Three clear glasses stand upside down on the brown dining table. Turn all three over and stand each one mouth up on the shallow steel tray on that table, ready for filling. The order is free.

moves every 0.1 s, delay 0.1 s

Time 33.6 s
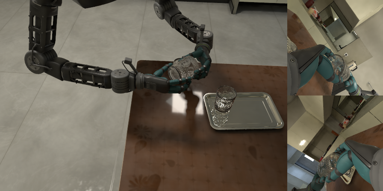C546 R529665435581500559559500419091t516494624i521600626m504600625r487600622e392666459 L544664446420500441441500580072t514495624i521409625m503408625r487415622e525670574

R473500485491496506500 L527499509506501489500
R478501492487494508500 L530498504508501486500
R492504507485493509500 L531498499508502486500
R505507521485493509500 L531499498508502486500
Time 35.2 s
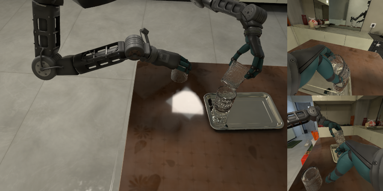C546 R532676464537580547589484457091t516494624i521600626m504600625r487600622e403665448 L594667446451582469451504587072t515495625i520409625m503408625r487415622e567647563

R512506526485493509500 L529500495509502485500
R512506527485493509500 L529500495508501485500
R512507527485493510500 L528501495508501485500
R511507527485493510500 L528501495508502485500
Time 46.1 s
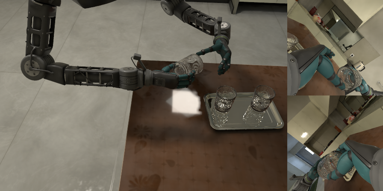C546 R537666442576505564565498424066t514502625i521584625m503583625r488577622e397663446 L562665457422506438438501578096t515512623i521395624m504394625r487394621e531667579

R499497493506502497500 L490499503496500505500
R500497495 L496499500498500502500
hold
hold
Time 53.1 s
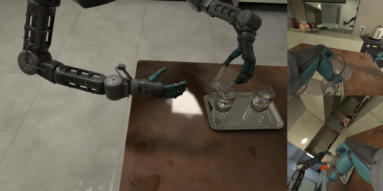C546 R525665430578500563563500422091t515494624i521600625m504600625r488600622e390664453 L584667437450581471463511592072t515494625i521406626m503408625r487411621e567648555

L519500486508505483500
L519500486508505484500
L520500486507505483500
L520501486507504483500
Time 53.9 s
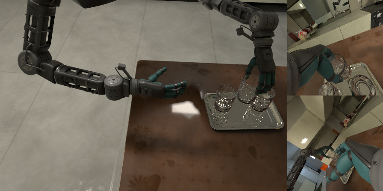C546 R525665430577500563563500423091t515494624i521600625m504600625r488600622e390664453 L601669428490599495478503598072t516494625i521406626m504408625r487411621e573636537

L508499495502502494500
L503500498501501497500
hold
L500499500
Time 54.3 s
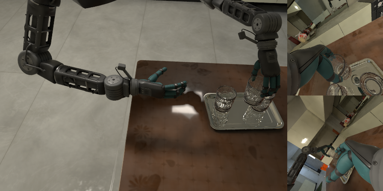C546 R525665430577500563563500423091t515494624i521600625m504600625r488600622e390664453 L605670426500600500482500598072t515494625i521406626m504408625r487411621e573633533

hold
hold
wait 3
L500508500
L500519500
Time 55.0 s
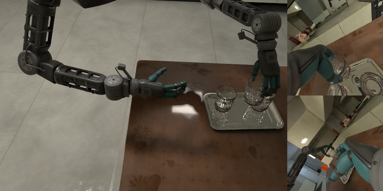C546 R525665430577500563563500423091t515494624i521600625m504600625r488600622e390664453 L605670426500600500482500598072t515494625i521406626m504408625r487411621e573633533

L499531500
L499537500
L500538500
L500535500
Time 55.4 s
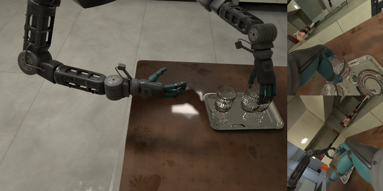C546 R525665430577500563563500423091t515494624i521600625m504600625r488600622e390664453 L605682426500600500482500598072t515494625i521406626m504408625r487411621e570637533

L500526500
L500517500
L500507500
hold
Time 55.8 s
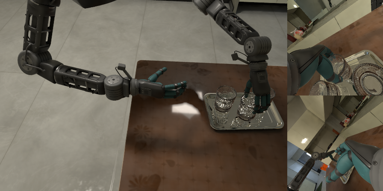C546 R525665430577500563563500423091t515494624i521600625m504600625r488600622e390664453 L605694426500600500482500598072t515494625i521406626m504408625r487411621e567640532

L501499499t500470496i500515501m501510500
hold
hold
hold
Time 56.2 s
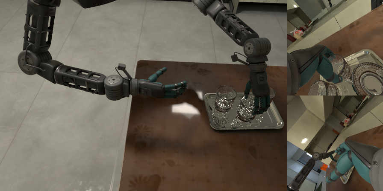C546 R525665430577500563563500423091t515494624i521600625m504600625r488600622e390664453 L605694426500600500482500598072t514493625i521406626m504408625r487411621e567640532

L501501500
L501503500
L501504500t503471496
L500505500
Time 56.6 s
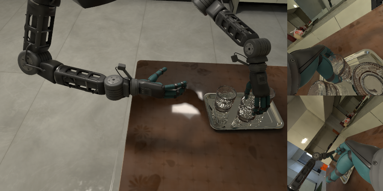C546 R525665430577500563563500423091t515494624i521600625m504600625r488600622e390664453 L605695426500600500482500598072t513493624i521406626m504408625r487411621e567640532

L500505500
L500505500
L501505500
L501505500
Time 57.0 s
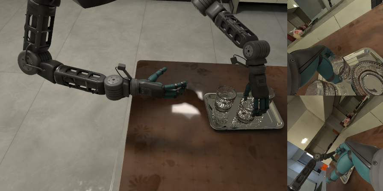C546 R525665430577500563563500423091t515494624i521600625m504600625r488600622e390664453 L605698426500600500482500598072t514494624i521406626m504408625r487411621e566640531

L500505500
L500500500
hold
hold
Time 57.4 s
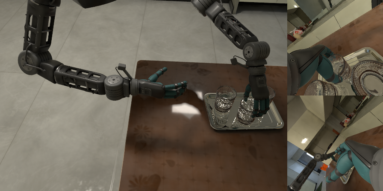C546 R525665430577500563563500423091t515494624i521600625m504600625r488600622e390664453 L606698425500600500482500598072t514494624i521406626m504408625r487411621e566641531

Lt504470496i498515501
hold
hold
L499500501t502474497i499513501m500508499
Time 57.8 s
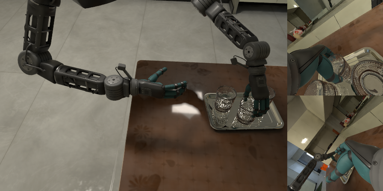C546 R525665430577500563563500423091t515494624i521600625m504600625r488600622e390664453 L606698425500600500482500598072t516494624i521406626m504408625r487411621e566641531

Lt500489500i500505501m500503500
Lt500501500i500499500m500499500r500499500
Lt500503500i500498500m500497500r500497500
Lt500504500i500496500m500495500r500495500
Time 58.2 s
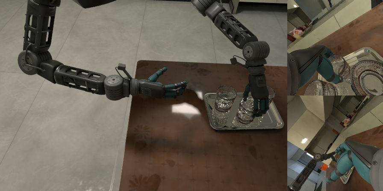C546 R525665430577500563563500423091t515494624i521600625m504600625r488600622e390664453 L605698426500600500482500598075t516496624i521405625m504407625r487410621e566641531

Lt500515499i500490499m501486500r500487500
Lt500516498i500490498m500489500
Lt500511498
Li500499500m500499500r500495500
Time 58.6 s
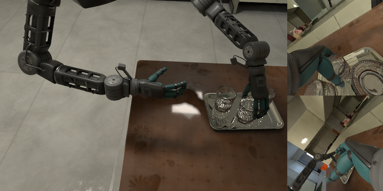C546 R525665430577500563563500423091t515494624i521600625m504600625r488600622e390664453 L605698426500600500482500598096t516509624i521394624m504395626r487399622e566641531

hold
Lt500499501
hold
Li500501501
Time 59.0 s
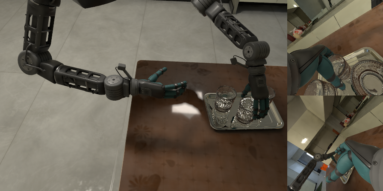C546 R525665430577500563563500423091t515494624i521600625m504600625r488600622e390664453 L605698426500600500482500598096t516512623i521394624m504394626r487394621e566641531

hold
hold
hold
hold
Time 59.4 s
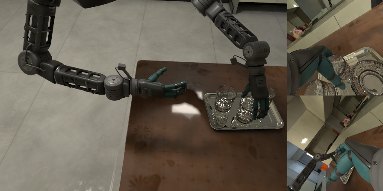C546 R525665430577500563563500423091t515494624i521600625m504600625r488600622e390664453 L605698426500600500482500598096t515511623i521396625m504394626r487394621e566641531

Li501499500
hold
Li501499500
Li500499500
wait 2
L500492500
L500481500
L500468500
L500458502
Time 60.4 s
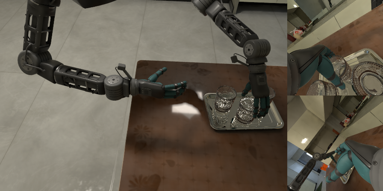C546 R525665430577500563563500423091t515494624i521600625m504600625r488600622e390664453 L605694426500600500482500598096t516511623i521395624m504394626r487394622e567640532

L494456509
L487460519
L480472530
L475483537
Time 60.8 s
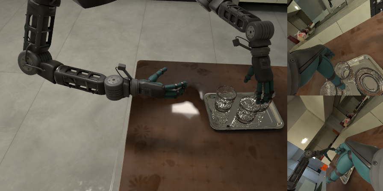C546 R525665430577500563563500423091t515494624i521600625m504600625r488600622e390664453 L602676429501600500482500598096t516511623i521395624m504394626r487394622e571638538

L472491540500500501500
L472493540
L472494541
L473493541
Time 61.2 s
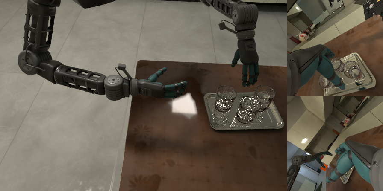C546 R525665430577500563563500423091t515494624i521600625m504600625r488600622e390664453 L591671446501600499482501598096t516511623i521395624m504394626r487394622e573641557

L474494537e502494539
L477495533
L483496525
L488497517
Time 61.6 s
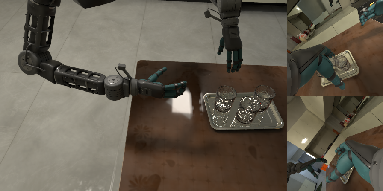C546 R525665430577500563563500423091t515494624i521600625m504600625r488600622e390664453 L579668462501600499482501598096t516511623i521395624m504394626r487394622e573639574

L494498508
L498500503
hold
hold
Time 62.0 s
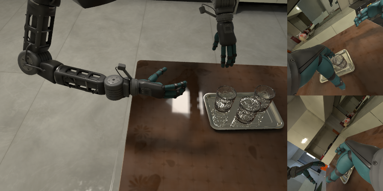C546 R525665430577500563563500423091t515494624i521600625m504600625r488600622e390664453 L576667466500600500482500598096t516511623i521395624m504394626r487394622e573638579

hold
hold
L500501500
hold
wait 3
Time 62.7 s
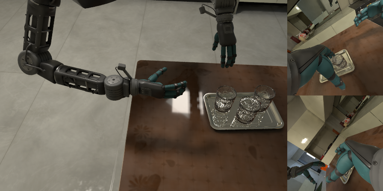C546 R525665430577500563563500423091t515494624i521600625m504600625r488600622e390664453 L576667466500600500482500598096t516511623i521395624m504394626r487394622e573638579

hold
hold
hold
hold
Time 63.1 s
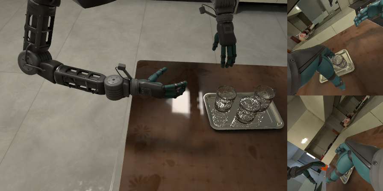C546 R525665430577500563563500423091t515494624i521600625m504600625r488600622e390664453 L576667466500600500482500598096t516511623i521395624m504394626r487394622e573638579

hold
hold
hold
hold
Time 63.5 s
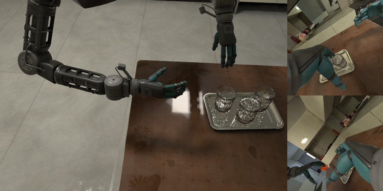C546 R525665430577500563563500423091t515494624i521600625m504600625r488600622e390664453 L576667466500600500482500598096t516511623i521395624m504394626r487394622e573638579

done
